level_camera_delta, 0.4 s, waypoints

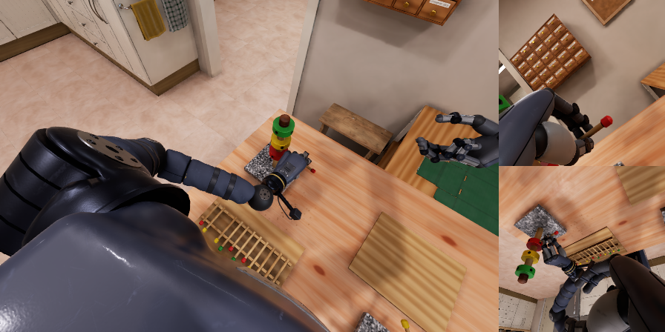R 378 345 289, -93 0 36, -11 95 -29, 42, tips 15 18 125, 24 76 126, 7 75 125, -9 40 66, -21 39 59. L 182 625 382, 45 70 55, -51 71 -49, 3, tips 15 -38 125, 24 -56 126, 6 -56 126, -10 -43 56, -22 -42 51. Base. Head 38 59. Camera 762, 0 86 51, 100 0 0

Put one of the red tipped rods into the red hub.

R500500500500500500500t500499499i500501500r500500500l500500500 L486509497500502500497t501489497i499506498m500506498r500501500l501501501 B500500500
